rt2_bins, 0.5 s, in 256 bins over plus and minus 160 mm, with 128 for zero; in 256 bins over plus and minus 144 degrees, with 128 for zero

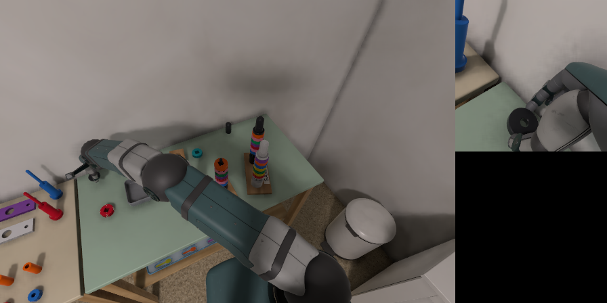R 542 622 45, -12 17 -98, 82 57 0, 23, tips 15 21 124, 15 72 125, 7 44 64. Base. Camera 16 165 774, 62 -8 -78, -12 -99 0

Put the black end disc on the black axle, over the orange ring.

0 116 41 167 128 128 124 235 128 129 128 128 127 128 128 128 129 128 128 128
